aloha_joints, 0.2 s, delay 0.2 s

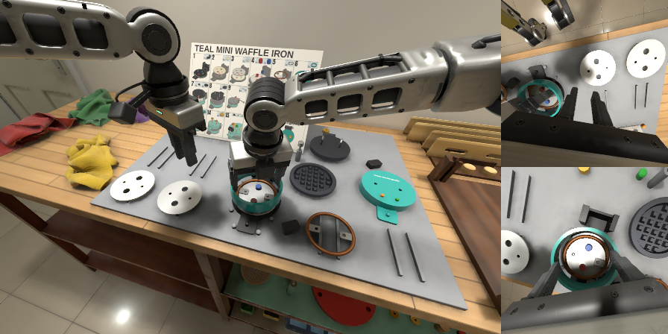R joints 105 17 -107 101 91 -70 -111, 441 -6 77, 20 5 -98, 26 -97 0, 91. L joints 118 35 -112 100 112 -81 20, 440 140 151, 0 0 -100, 64 77 0, 26. Torso joints 397. Base. Head 1 42. Camera 124 2 407, 74 1 -67, 2 -100 0
[2.066, 0.606, -1.960, 1.749, 1.957, -1.419, 0.342, 0.23, 1.835, 0.291, -1.872, 1.758, 1.582, -1.230, -1.940, 0.83, 0.397, 0.000, 0.000, 0.000, 0.018, 0.733]

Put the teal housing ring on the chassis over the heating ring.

[2.066, 0.606, -1.960, 1.749, 1.957, -1.419, 0.342, 0.23, 1.815, 0.288, -1.884, 1.759, 1.558, -1.215, -1.931, 0.86, 0.397, 0.000, 0.000, 0.000, 0.018, 0.733]
